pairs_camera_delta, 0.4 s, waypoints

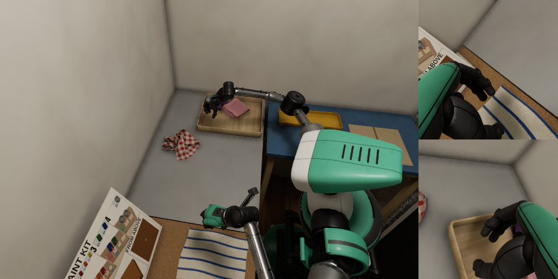R 9 -136 1392, -3 73 68, -58 -57 58, 33, tips 15 23 124, 23 71 125, 6 71 125, -10 40 66, -21 39 59. L 26 304 962, 0 68 74, 85 38 -35, 40, tips 14 -19 125, 23 -74 125, 6 -74 125, -10 -40 66, -21 -39 60. Base. Camera 1861, 0 -68 -73

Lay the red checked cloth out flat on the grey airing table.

R: position x=-47 y=+39 z=-40 rotation rx=+1.0 ry=+9.0 rz=+14.6 grip=-2 thumb thumb_x=+0 thumb_y=+1 thumb_z=+0 index index_x=+1 index_y=-1 index_z=+1 middle middle_x=+0 middle_y=-2 middle_z=+0 ring ring_x=+0 ring_y=+1 ring_z=-1 little little_x=+0 little_y=+0 little_z=+0 | L: position x=+0 y=+0 z=+0 grip=+1 thumb thumb_x=+0 thumb_y=+0 thumb_z=+0 index index_x=+0 index_y=+0 index_z=+0 middle middle_x=+0 middle_y=+0 middle_z=+0 ring ring_x=+0 ring_y=+0 ring_z=+0 little little_x=+0 little_y=+0 little_z=+0 | base forward=+0 left=+0 turn_left=+0.0
